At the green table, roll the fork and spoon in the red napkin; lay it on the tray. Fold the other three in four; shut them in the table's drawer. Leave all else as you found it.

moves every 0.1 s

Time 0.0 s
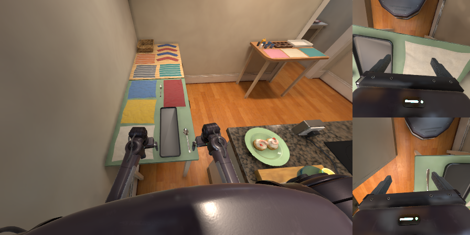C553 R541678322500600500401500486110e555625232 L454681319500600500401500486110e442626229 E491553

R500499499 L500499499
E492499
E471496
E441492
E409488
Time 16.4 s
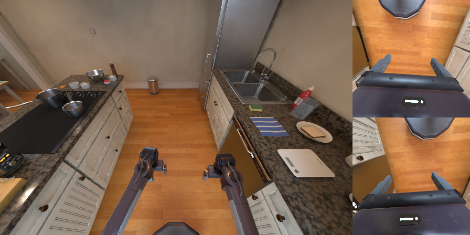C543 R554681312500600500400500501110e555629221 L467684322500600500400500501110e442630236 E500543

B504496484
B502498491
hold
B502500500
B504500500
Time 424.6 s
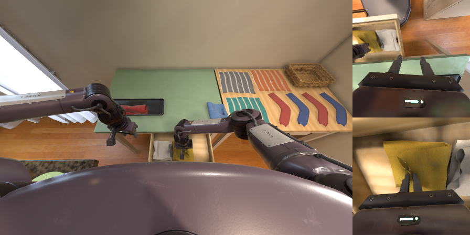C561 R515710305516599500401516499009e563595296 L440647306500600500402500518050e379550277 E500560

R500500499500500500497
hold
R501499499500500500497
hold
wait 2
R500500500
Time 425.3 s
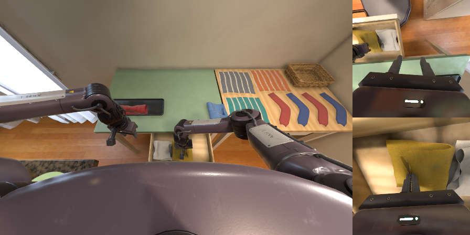C561 R515710305516599500401516499002e563595296 L440647306500600500402500518050e379550277 E500560

R500499499
R501496498500501502500
R502493499500501504500
R502490498500500506500e517491504
R503488496500500507500
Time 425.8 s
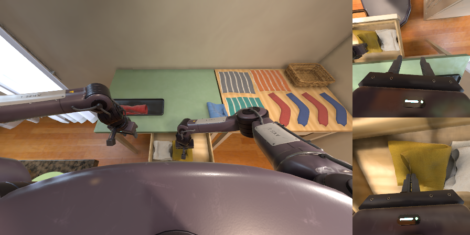C561 R516706304509600500400509500002e568593297 L440647306500600500402500518050e379550277 E500560

R504489496500501508500
R504492496500501509500
R504496496500501508500
R505498496500502507500
R506500496500502507500
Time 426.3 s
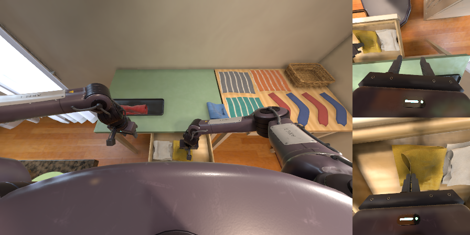C561 R518703302495600500400495503002e581590295 L440647306500600500402500518050e379550277 E500560

R506500495500502508500
R507500494500502508500
R507500495500502507500
R506501495500501506500
R506501496499501506500
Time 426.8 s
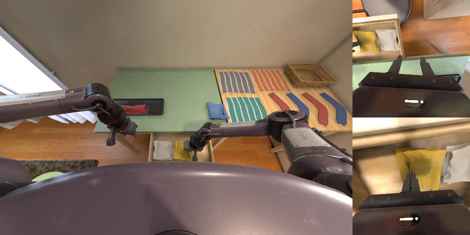C561 R520704300482598500402482506002e591588290 L440647306500600500402500518050e379550277 E500560

R505502496499501506500
R505504497500501506500
R505506497500501506500e507499494
R505506497500501506500e506499495
R504505498500501505500
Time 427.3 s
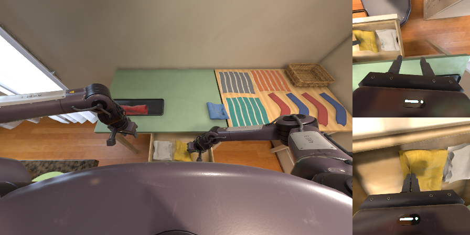C561 R523707299471596500405471508002e596588286 L440647306500600500402500518050e379550277 E500560

R502504498
hold
hold
R501500499
hold
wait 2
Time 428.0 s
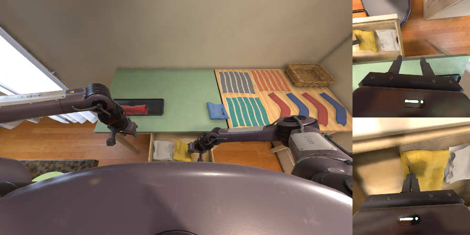C561 R523708299470595500405470508002e597589285 L440647306500600500402500518050e379550277 E500560

R502500499500500497510
R504500499500500493518
R505499499501499492500
R505499499501499492528
R505499499500499492500
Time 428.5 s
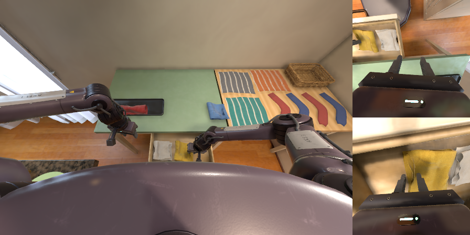C561 R526708298482598500402482507030e594589287 L440647306500600500402500518050e379550277 E500560

R505499500500499492500
R503500500500500493500
R502501499500500495500
R504500498500499495500
R506500498500499495500
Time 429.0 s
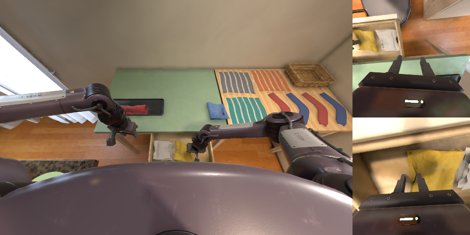C561 R528708298494600499400494506030e590590289 L440647306500600500402500518050e379550277 E500560

R507500499501499494500
R507501499500499494500
R505502499e494499504
R503503499
R503503499
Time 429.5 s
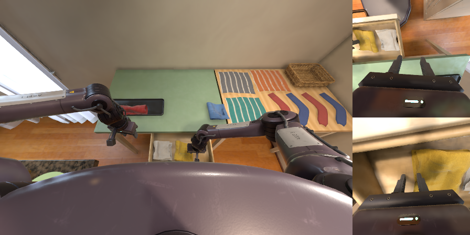C561 R530709298500600499400500505030e587590291 L440647306500600500402500518050e379550277 E500560

R503503499
hold
R501499499
R501492499
R501484500500499500503
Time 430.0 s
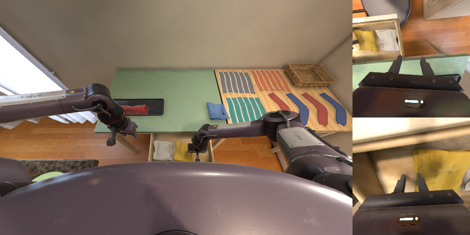C561 R531708298500600499400500505030e588590291 L440647306500600500402500518050e379550277 E500560

R501476500
R501471501501499500505
R500474500e507487505
R501481500
R501490500
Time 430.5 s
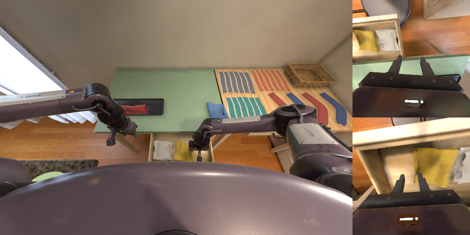C561 R531695299500600500400500503035e593583292 L440647306500600500402500518050e379550277 E500560

hold
hold
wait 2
R501490500500499500504
R503479501500499500509
R505468503
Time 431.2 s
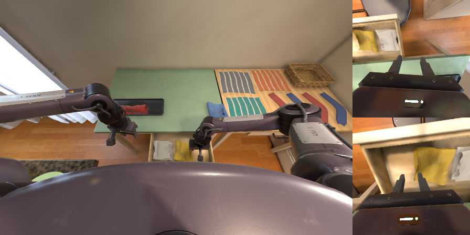C561 R532690299500600500400500502035e595581292 L440647306500600500402500518050e379550277 E500560

R506461505500500500513e511479502
R507461506500499500500e510477503
R508466508
R510473512499499500500
R512479518
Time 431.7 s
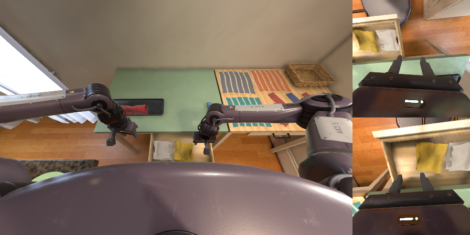C561 R536671304500600500400500501048e602570292 L440647306500600500402500518050e379550277 E500560

R515482526500499500500
R518484533500498500500
R519486538
R520488539500499500500
R518491538e496490506
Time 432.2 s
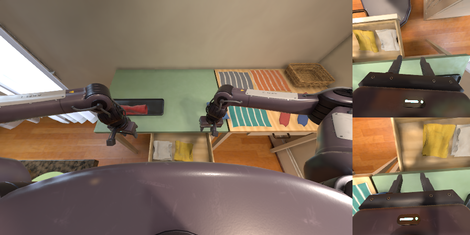C561 R545663323500600499400500499048e605563291 L440647306500600500402500518050e379550277 E500560

R517495536500499499500
R515498535
R514501535501499500500
R514505535
R514507535
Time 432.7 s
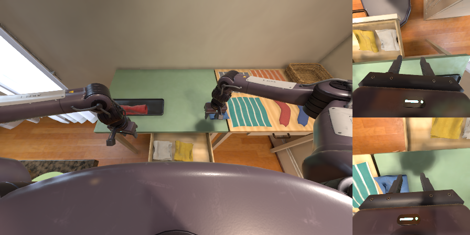C561 R554663343500600499400500497048e600562295 L440647306500600500402500518050e379550277 E500560

R513509535
R512509534500499499500e473503517
R511508530
R509506526
R507506516501500499500
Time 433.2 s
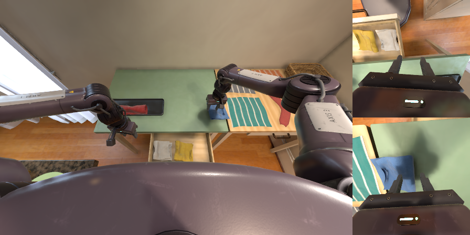C561 R561668361501600499400501496048e589564302 L440647306500600500402500518050e379550277 E500560

R504503510
R502500504
R501499500
hold
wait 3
R500500498
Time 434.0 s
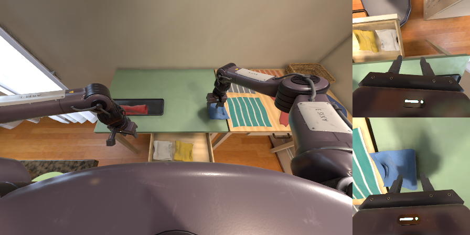C561 R562669364502600500400502496048e586565303 L440647306500600500402500518050e379550277 E500560

hold
hold
R500499498
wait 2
R500504499
R500509499
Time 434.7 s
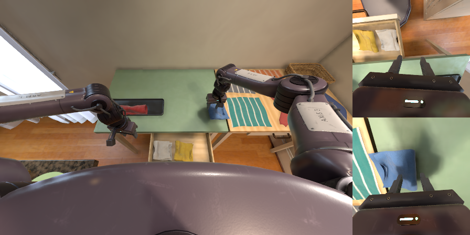C561 R561671364502600500400502496048e585565303 L440647306500600500402500518050e378550277 E500560

R499515500500499500500
R498519500500498500500
R499519500
R500516499
R500510499
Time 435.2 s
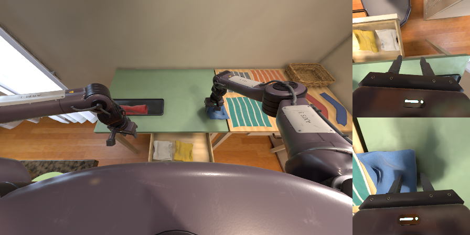C561 R561680364502600499400502494048e580571304 L440647306500600500402500518050e379550277 E500560

R500506499
R500504498
R501503498500500500492
R502502498
R504502498
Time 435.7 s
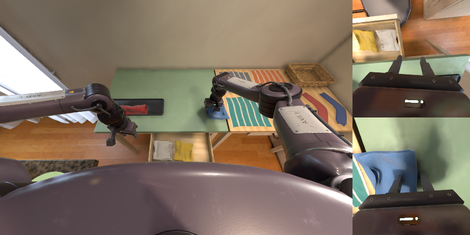C561 R561682365502600500400502494048e578573305 L440647306500600500402500518050e379550277 E500560

R506502498
R507502498
R506502498500500501493
R506502498
R505502498500500500493
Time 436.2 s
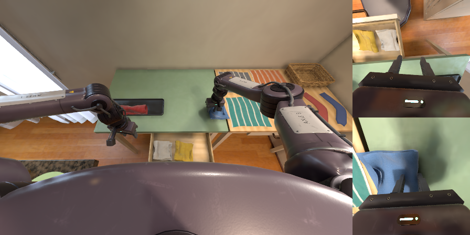C561 R564681366502600500400502494029e579573304 L440647306500600500402500518050e379550277 E500560

R506502497500500500500
R504502497500500501493
hold
R501502497500500500495
hold
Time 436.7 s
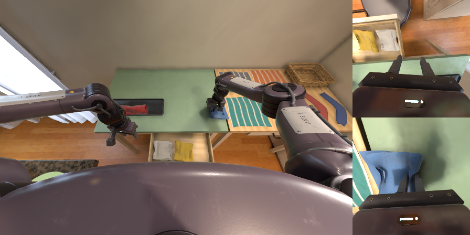C561 R564681365502600500400502494017e580572304 L440647306500600500402500518050e379550277 E500560

hold
hold
R503502497499500500493
R505502498
R506502498500500500496
R506502497
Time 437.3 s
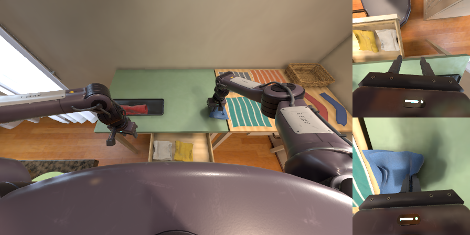C561 R566681366502600500400502494006e580573304 L440647306500600500402500518050e379550277 E500560

R504502497500500500497
hold
R502499497
R501495497
R500489498500500501500
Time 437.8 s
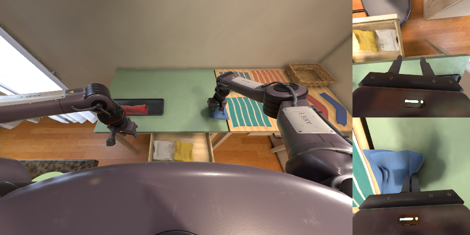C561 R566681365502600500400502494003e581572303 L440647306500600500402500518050e379550277 E500560

R498483498
R497478498e505486502
R496476497
R497477497
R496478498
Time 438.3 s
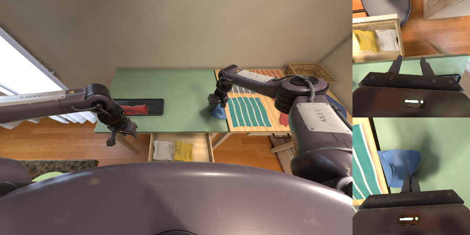C561 R564670365501600500400501494003e587565303 L440647306500600500402500518050e379550277 E500560

R496477497
R495475497500500501500
R494473495
R494471493
R493470492
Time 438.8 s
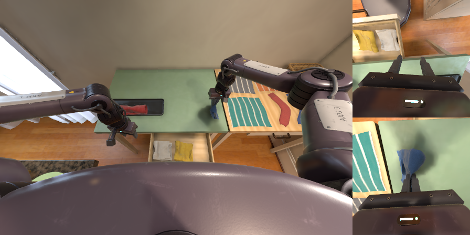C561 R561656363500600500400500494003e592558301 L440647306500600500402500518050e378550277 E500560

R493471493e502480501
R494474493e500478503
R494478493e499481502 Le501499503
R496484494
R498490496e498491501
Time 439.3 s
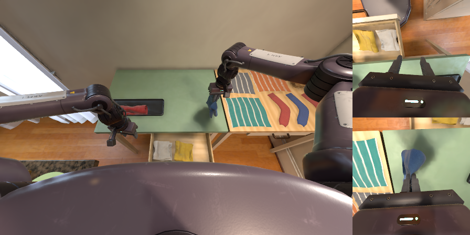C561 R558644360500600500400500494003e595549301 L440648306500600500402500518050e379550277 E500560

R499495498
hold
hold
hold
hold
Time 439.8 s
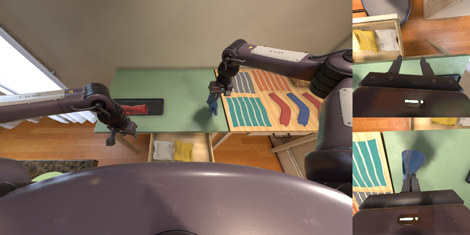C561 R557641360500600500400500494003e594546301 L440646306500600500402500518050e378550277 E500560

hold
hold
hold
hold
R499499493
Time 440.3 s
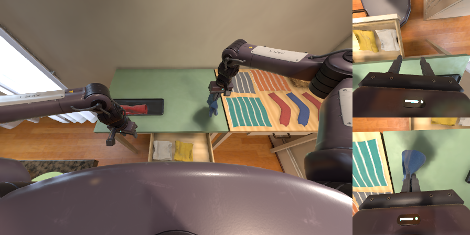C561 R557641360500600500400500494003e594546301 L440646306500600500402500518050e378550277 E500560

R498498485
R497498477500501500500
R495498469
R494499463500501500500
R494499459
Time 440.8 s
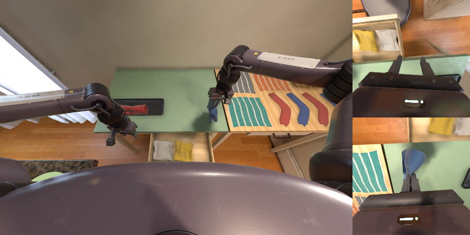C561 R555641346500600500400500495003e602546295 L440646306500600500402500518050e378550277 E500560

R494499460499501500500e514498489
R494499461499502500500
R494501462
R494503461
R495505460500501500500
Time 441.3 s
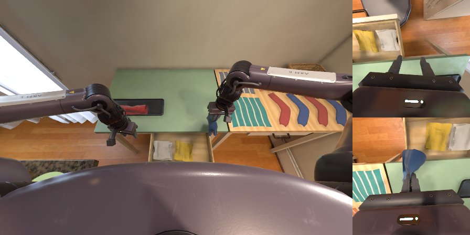C561 R551642325500600500400500497003e610548288 L440647306500600500402500518050e379550277 E500560

R495507459
R495509460500501500500e506504494
R496510464
R497511472499501500500
R498513479
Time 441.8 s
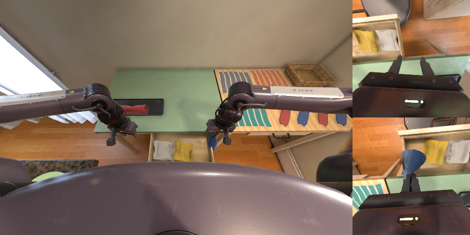C560 R549646307501600500400501499003e613551285 L440647306500600500402500518050e379550277 E500560

R499516487
R500519493
R500523495
R500527496
R500529496501500499500e492512507
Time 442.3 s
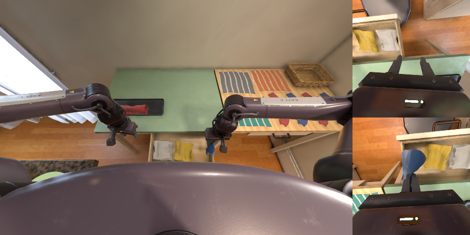C561 R548659301501600499400501499003e612557285 L440647306500600500402500518050e379550277 E500560

R500529497501500498500
R500527498
R500525497500500498500
R500521498500500495500
R499518499500500493500
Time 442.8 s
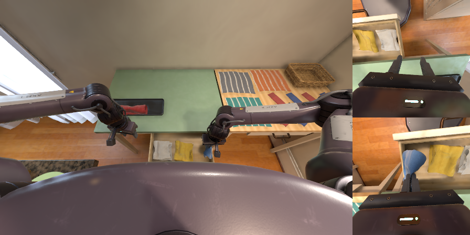C561 R548673300505600499400505499003e606565290 L440647306500600500402500518050e378550277 E500560

R498516500501500492500
R497515499501500491500
R495513499500500492500e470511517
R492511499500500493500
R490510499500500494500
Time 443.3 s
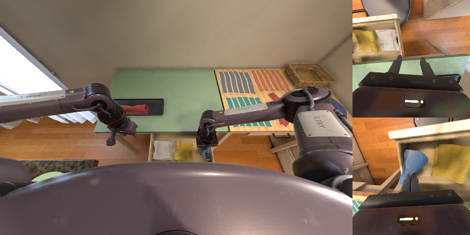C561 R545682300521598500402521499003e591571299 L440647306500600500402500518050e379550277 E500560

R488510499500500495500
R488509499500500496500
R489507499500500496500
R491505499
R494503499501500499500
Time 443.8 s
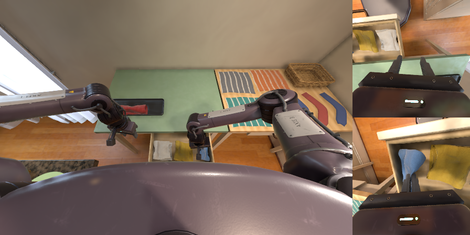C561 R539687300529596499404529499003e579578302 L440647306500600500402500518050e379550277 E500560

hold
hold
R501499499500500500500
hold
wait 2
R499502500
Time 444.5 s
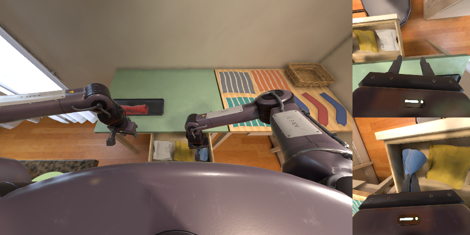C561 R538687300529596500404529499003e578578302 L440647306500600500402500518050e379550277 E500560

R498505499
R496508499
R494510499
R494511499
R495511499
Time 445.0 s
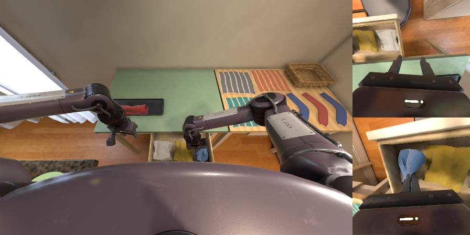C561 R536692300529596500404529499003e574581302 L440647306500600500402500518050e379550277 E500560

R497511500
R498511499500500501500
R497511499500500502500e502509494
R498511499500500503500e505511492
R499511499500500503500e506509493
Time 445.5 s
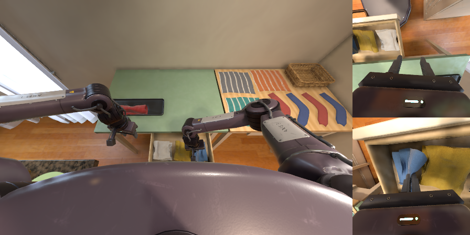C561 R534699300527596499404527499003e574586299 L440647306500600500402500518050e379550277 E500560

R499510500500500503500e506508493
R499511499500500504500e508507493
R500512498500500505500e511506493
R501511499501500507500
R501510499501500507500
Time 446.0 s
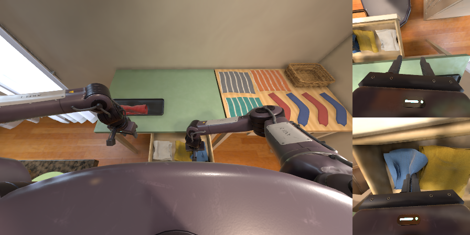C561 R533705300518598500402518499003e579590295 L440647306500600500402500518050e379550277 E500560

R501508500500500505500
R501506500500500504500
hold
hold
hold
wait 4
